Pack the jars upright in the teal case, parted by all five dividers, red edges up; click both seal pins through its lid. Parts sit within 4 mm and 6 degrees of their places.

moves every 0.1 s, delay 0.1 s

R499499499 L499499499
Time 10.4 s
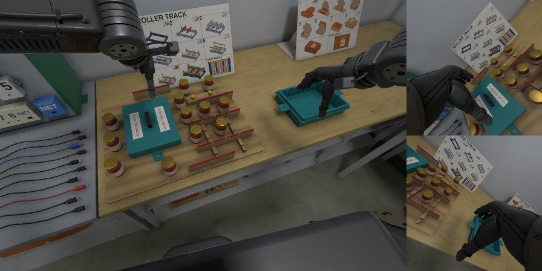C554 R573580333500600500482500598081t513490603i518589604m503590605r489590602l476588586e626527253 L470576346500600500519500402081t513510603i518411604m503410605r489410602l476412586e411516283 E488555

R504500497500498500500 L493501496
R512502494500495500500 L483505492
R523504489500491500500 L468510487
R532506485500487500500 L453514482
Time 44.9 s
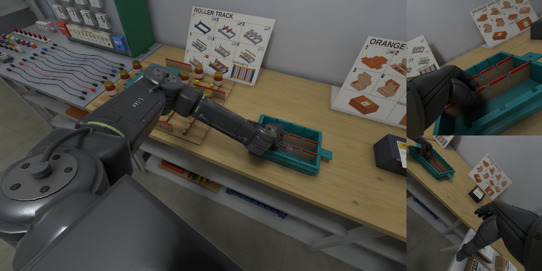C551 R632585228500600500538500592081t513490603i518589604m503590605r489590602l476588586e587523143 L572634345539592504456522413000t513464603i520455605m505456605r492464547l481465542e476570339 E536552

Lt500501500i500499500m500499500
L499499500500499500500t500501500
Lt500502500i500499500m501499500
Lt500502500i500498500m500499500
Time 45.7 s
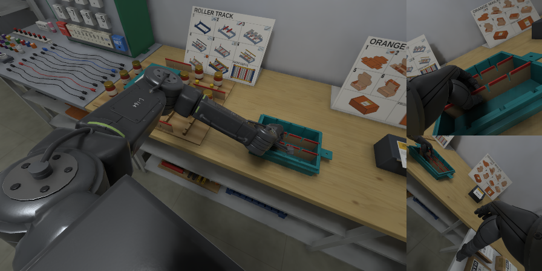C551 R632585227500600500538500592081t513490603i518589604m503590605r489590602l476588586e587523143 L572634345539592504458522412015t513474604i520446605m505446605r492465548l482466544e477570339 E536552

L496458500e493474507
L491448501r500500502l500500503e488467508
L474451505500500502500l500500502e472466509
L455462509500499504500r500500502e458471507
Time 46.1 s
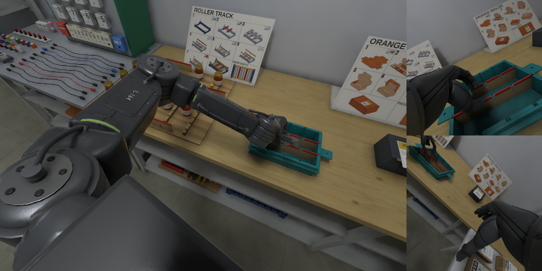C551 R632585227500600500538500592081t513490603i518589604m503590605r489590602l476588586e587523143 L571622345539592504458522412035t513484605i520437605m505437605r492466552l482467548e475564341 E536552

L438477513500499506500e443478504
L429488515500499507500r500500502l500500501e436482500
L425495515500499508500e434486495
L425499515500499508500r500500502e434489490
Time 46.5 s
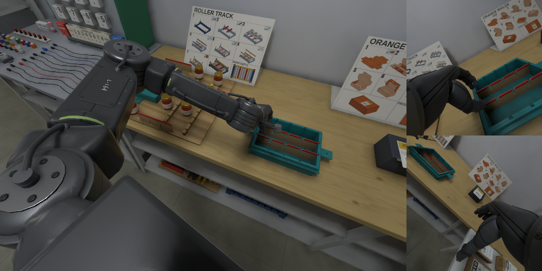C551 R632585227500600500538500592081t513490603i518589604m503590605r489590602l476588586e587523143 L554614349534594505457520412035t513485605i520437605m505437605r492466554l482467550e460556343 E536552

Re501499501 L424499515500499508500e432490485
L424500516500499508500e431491480
L424501515500499508500e432494475
L424500516500499508500e434495470
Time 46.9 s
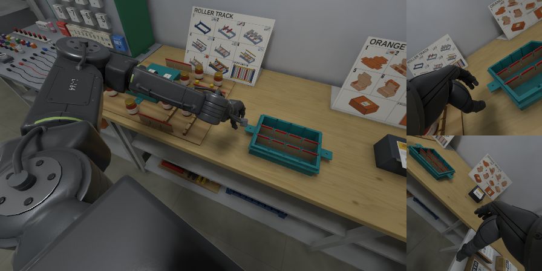C551 R632585228500600500538500592081t513490603i518589604m503590605r489590602l476588586e588523143 L531614355526596506457517411035t513485605i520437605m505437605r492466556l482467550e440553340 E536552

L424500515500499508500
L424500515500499508500
L425500515500499508500
L425500515500499508500
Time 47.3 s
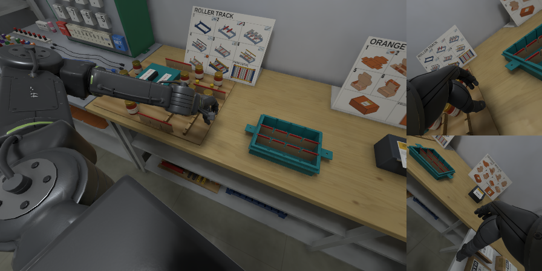C551 R632585228500600500538500592081t513490603i518589604m503590605r489590602l476588586e588523144 L508615360518598506456514411035t513485605i520437605m505437605r492466556l482467550e420552330 E536552

L425500515500499507500
L425500515500499507500
L425501516500499507500
L427505515500499508500e471506456
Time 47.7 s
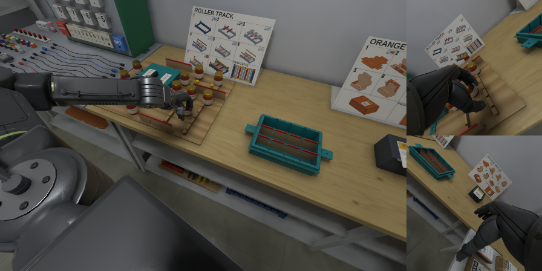C551 R632585228500600500538500592081t513490603i518589604m503590605r489590602l476588586e588523144 L486615365511599506456510411035t513485605i520437605m505437605r492466556l482467550e404553316 E536552

L439516512500499507500
L454527509500499505500
L473531505
L486529502
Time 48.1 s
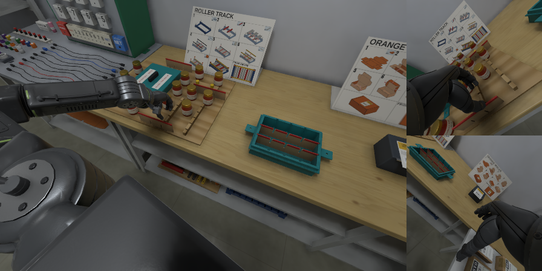C551 R632585228500600500538500592081t513490603i518589604m503590605r489590602l476588586e588523144 L468620370504600506456507410035t513485605i520437605m505437605r492466556l482467550e397555305 E536552

L494519501
hold
L499504499
hold
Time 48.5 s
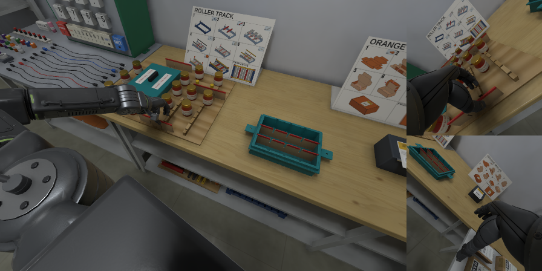C551 R632585228500600500538500592081t513490603i518589604m503590605r489590602l476588586e588523144 L465626370503600506457507410035t513485605i520437605m505437605r492466556l482467550e397555305 E536552

hold
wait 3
L501499499
hold
hold
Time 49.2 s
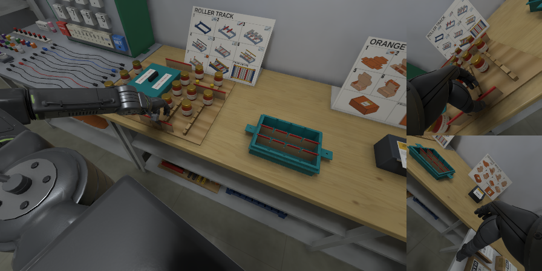C551 R632585228500600500538500592081t513490603i518589604m503590605r489590602l476588586e588523144 L465626370503600506457507410035t513485605i520437605m505437605r492466556l482467550e397555306 E536552

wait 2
L501505499t500495500i500505500m500505500
L501510498
L501515498t500495500i500505500m500505500
L500517498500501500500t500495500i500505500m500505500
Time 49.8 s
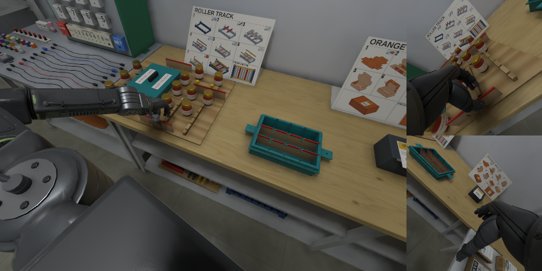C551 R632585228500600500538500592081t513490603i518589604m503590605r489590602l476588586e588523144 L466627370503600506457507410029t513481605i520440605m505440605r492466556l482467550e398555306 E536552

L500515499t499496500i500505500m500505500
L500512499t499496500i500505500m500505500
Lt500496500i500505500m500505500
Lt500496500i500505500m500505500
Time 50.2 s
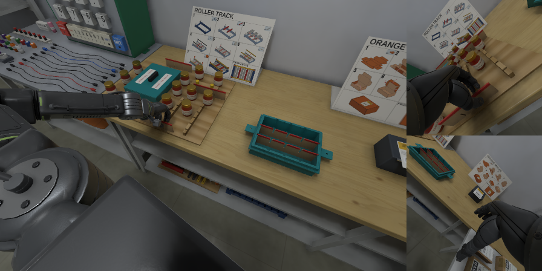C551 R632585228500600500538500592081t513490603i518589604m503590605r489590602l476588586e588523144 L466632370503600506456507411018t513477605i520446605m505446605r492466556l482467550e399555308 E536552

L499501499t500495500i500505500m500505500
Lt500495500i500506500m500505500
Lt500495500i500506500m500505500
Lt500495500i500506500m500505500
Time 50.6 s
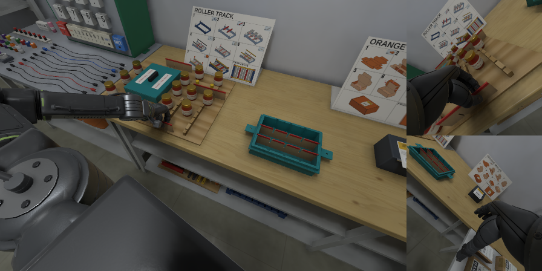C551 R632585228500600500538500592081t513490603i518589604m503590605r489590602l476588586e588523144 L466633370503600506456507411007t513471605i520452606m505452605r492466556l482467550e399555309 E536552

Lt500495500m500505500
Lt500498499i499502499m500501499
Lt503477489i496512494m499510493r500500499l501500499
L500498500t507460472i494521487m498519486r500500497l501500498
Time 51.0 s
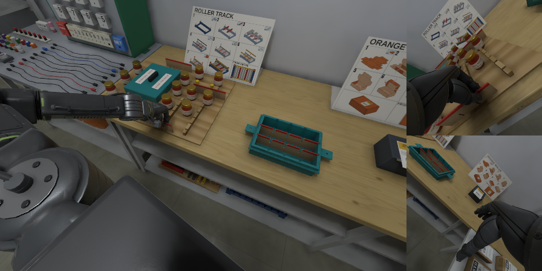C551 R632585228500600500538500592081t513490603i518589604m503590605r489590602l476588586e588523144 L466633370503600506456507411000t513469605i521456606m505456606r492466556l482467550e399555309 E536552

L500488500t510453458i492527482m497525481
L500476500l500500498
L499462499t510455460i492528482r500500498l500500498
L500452499t509456461m497525481r500500498
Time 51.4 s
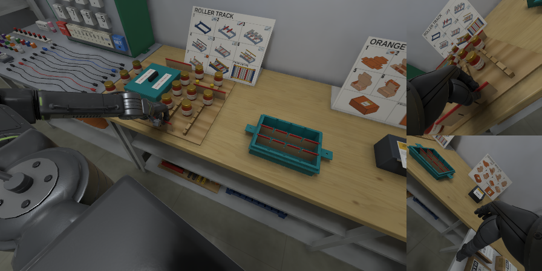C551 R632585228500600500538500592081t513490603i518589604m503590605r489590602l476588586e588523144 L466630370503600506456507411000t513465603i520457605m505456605r492466553l483467548e398555308 E536552

L499452498i491528481r500500498l500500498
L500459499
L500473499r499500498l500499498
L500485499
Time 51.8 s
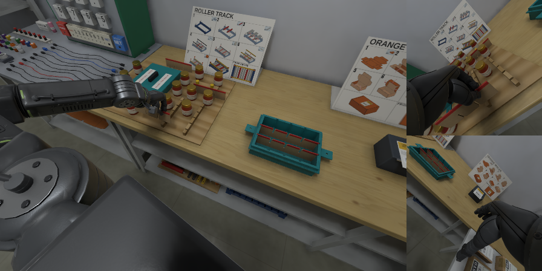C551 R632585228500600500538500592081t513490603i518589604m503590605r489590602l476588586e588523144 L466617370503600506456507410000t513465603i520457606m505456605r492466551l482467546e396554303 E536552

hold
Lr500499498l500499498
hold
hold
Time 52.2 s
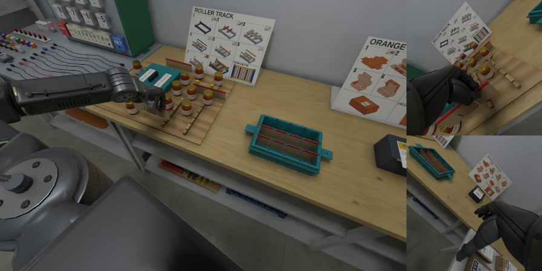C551 R632585228500600500538500592081t513490603i518589604m503590605r489590602l476588586e588523144 L466613369503600506456507411000t513465603i520457605m505456605r491466549l482466544e395554302 E536552

L511499499501503500500
L524499498501508500500
L543500496501514500500r500499499
L557500495501518500500
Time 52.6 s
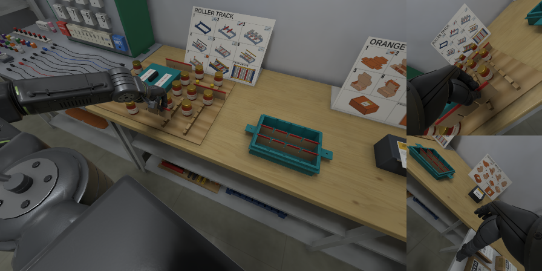C551 R632585228500600500538500592081t513490603i518589604m503590605r489590602l476588586e588523144 L468613369504600507454508412000t513465603i520457605m505456605r492465548l482465543e396553304 E536552

L568500493502522500500
L574500492502524500500
L577500491502525499500
L578499490502526499500
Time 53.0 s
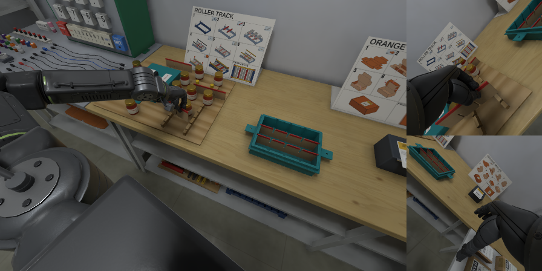C551 R632585228500600500538500592081t513490603i518589604m503590605r489590602l476588586e588523144 L487613368505600507436508423000t513465603i520457605m505456605r492464547l482465543e404553315 E536552

L578499488502526498500
L577499486502526498500e552497541
L577499485502526498500
L576499483502527498500
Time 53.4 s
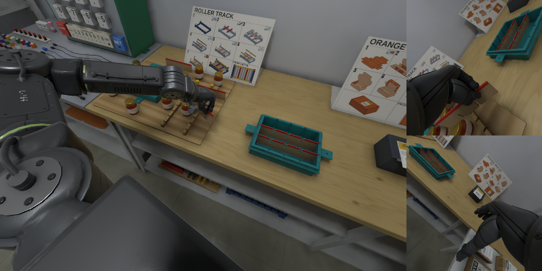C551 R632585228500600500538500592081t513490603i518589604m503590605r489590602l476588586e588523144 L511613364507599507418510443000t513465603i520457605m505456605r492464547l482465543e418553329 E536552

L575499481502527498500
L574499479502527498500
L572499477502527497500
L571499475501527497500e563496518
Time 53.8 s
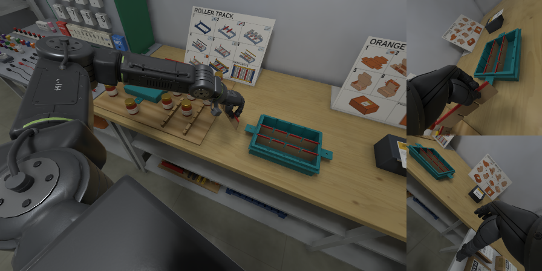C551 R632585228500600500538500592081t513490603i518589604m503590605r489590602l476588586e588523143 L534613359511599506406512469000t513465603i520457605m505456605r492464547l482465543e436552338 E536552

L568499473501527497500
L566498471501527497500t508456462i491528481
L565498468501527497500
L563499466501527497500
